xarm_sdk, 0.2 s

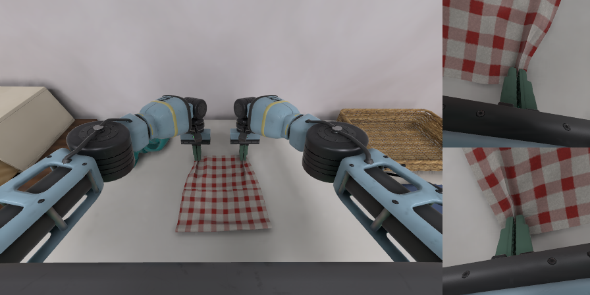R 582 -91 18, -35 -1 -94, 0 100 0, 3. L 581 98 18, -34 1 -94, 0 100 1, 2. Base. Head 0 50. Camera 192 0 544, 64 0 -77, 0 -100 0
right.set_servo_cartesian([581.9, -91.5, 17.8, -179.7, -20.4, -179.8])
right.set_gripper_position(21)
left.set_servo_cartesian([581.2, 98.2, 17.8, 179.2, -20.0, -179.7])
left.set_gripper_position(19)
base.move(0.0, 0.0, 0.0)
head.move(-0.1, 49.9)

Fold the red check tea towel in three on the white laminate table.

right.set_servo_cartesian([572.0, -92.2, 30.9, -179.7, -15.4, -179.8])
right.set_gripper_position(1)
left.set_servo_cartesian([572.0, 99.1, 30.5, 179.3, -15.3, -179.7])
left.set_gripper_position(0)
base.move(0.2, 0.1, 0.0)
